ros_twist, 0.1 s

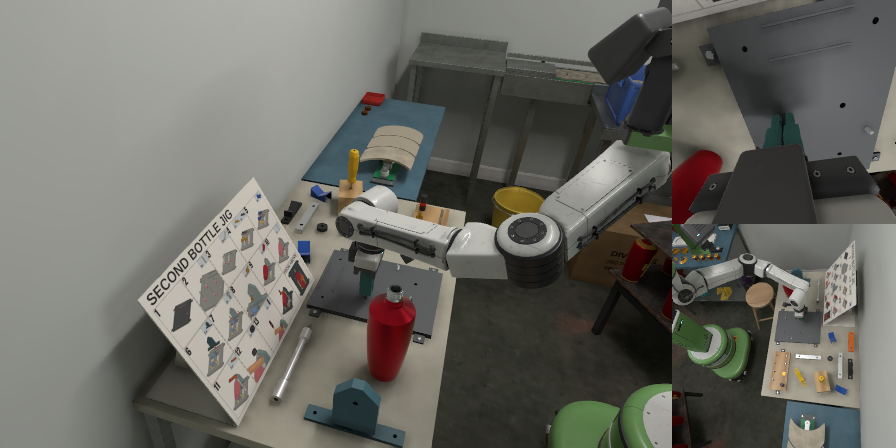R 827 104 45, 0 0 -100, 0 -100 0, 6. Base. Camera 687 931 797, 21 -80 -57, -96 -29 4

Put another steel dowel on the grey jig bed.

twist: {linear: {x: 0.000, y: 0.000, z: 0.000}, angular: {x: 0.00, y: 0.00, z: 0.00}}
gripper: {position: 0.021}
cmd_vel: {linear: {x: 0.000, y: 0.000}, angular: {z: 0.00}}
